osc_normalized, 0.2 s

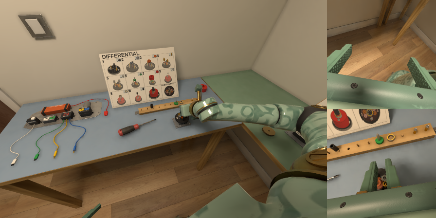R 511 -334 884, 75 -14 -65, -19 -98 -1, 16. L 290 134 698, 45 -73 -52, -82 -57 9, 110. Base. Camera 159 -36 1323, 63 -32 -71, -45 -89 0

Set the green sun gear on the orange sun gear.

[0.251, -0.042, -0.003, -0.002, 0.001, -0.014, 0.71, 0.000, 0.000, 0.000, 0.000, 0.000, 0.000, -1.00, 0.000, 0.000, 0.000]
